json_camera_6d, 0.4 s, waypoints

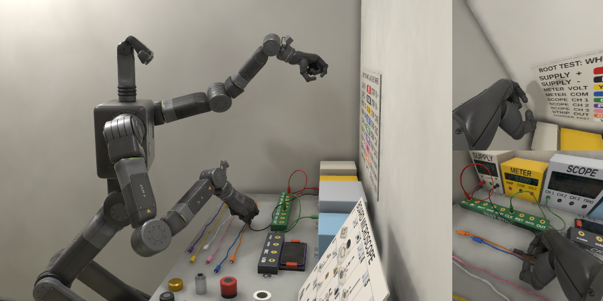R 64 243 1503, 1 74 67, 98 14 -16, 8, tips 17 30 106, 18 64 108, 7 43 75, -10 40 66, -22 39 60. L 350 -267 1552, 44 90 1, -87 43 -23, 8, tips 18 -30 106, 18 -64 108, 6 -43 74, -10 -40 66, -22 -39 59. Base. Camera 1339, -5 -98 -21
{"right": {"position": [0.064, 0.243, 1.503], "rotation": [0.213, -0.658, 0.722, 0.977, 0.136, -0.164], "gripper": 0.008, "thumb": [0.017, 0.030, 0.106], "index": [0.018, 0.064, 0.108], "middle": [0.007, 0.043, 0.075], "ring": [-0.010, 0.040, 0.066], "little": [-0.022, 0.039, 0.060]}, "left": {"position": [0.350, -0.267, 1.552], "rotation": [0.215, -0.095, -0.972, -0.871, 0.431, -0.234], "gripper": 0.008, "thumb": [0.018, -0.030, 0.106], "index": [0.018, -0.064, 0.108], "middle": [0.006, -0.043, 0.074], "ring": [-0.010, -0.040, 0.066], "little": [-0.022, -0.039, 0.059]}, "base": [0.000, 0.000, 0.000]}

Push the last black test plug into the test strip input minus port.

{"right": {"position": [0.084, 0.261, 1.528], "rotation": [0.265, -0.651, 0.711, 0.964, 0.170, -0.204], "gripper": 0.008, "thumb": [0.017, 0.030, 0.106], "index": [0.018, 0.064, 0.108], "middle": [0.007, 0.043, 0.074], "ring": [-0.010, 0.040, 0.066], "little": [-0.021, 0.039, 0.060]}, "left": {"position": [0.350, -0.267, 1.554], "rotation": [0.225, -0.102, -0.969, -0.865, 0.436, -0.247], "gripper": 0.009, "thumb": [0.018, -0.030, 0.106], "index": [0.017, -0.065, 0.107], "middle": [0.007, -0.043, 0.075], "ring": [-0.010, -0.041, 0.065], "little": [-0.021, -0.039, 0.059]}, "base": [0.000, 0.001, 0.001]}
